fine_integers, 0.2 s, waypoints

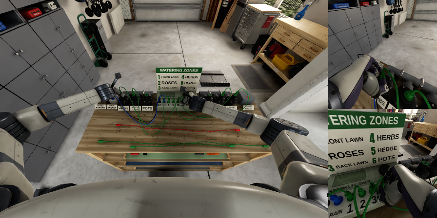R 625 -129 947, 33 45 -83, 82 -58 1, 9, tips 17 30 107, 18 64 108, 7 44 73, -10 41 64, -22 39 59. L 649 286 998, 42 -31 -85, -62 -78 -2, 9, tips 17 -30 107, 18 -64 108, 7 -44 74, -10 -40 65, -21 -39 59. Base. Head 0 53. Camera 124 0 1518, 60 0 -80, 0 -100 0
62544,-12947,94744,-24707,-12797,-7518,932,1718,2953,10664,1766,6383,10782,655,4387,7322,-976,4098,6377,-2164,3923,5893,64854,28630,99759,27145,-9550,7694,887,1726,-2989,10672,1760,-6378,10785,667,-4375,7408,-996,-4041,6549,-2117,-3923,5924,0,0,0,-14,9256

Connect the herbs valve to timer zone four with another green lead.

62560,-12950,95108,-25673,-13307,-5723,983,1641,2849,10705,1755,6366,10768,655,4394,7438,-977,4097,6465,-2145,3925,5917,64761,28731,100393,28207,-9848,5223,807,1739,-2969,10624,1761,-6276,10785,664,-4387,7436,-1005,-4032,6539,-2085,-3956,5938,-2,-4,1,-7,9255
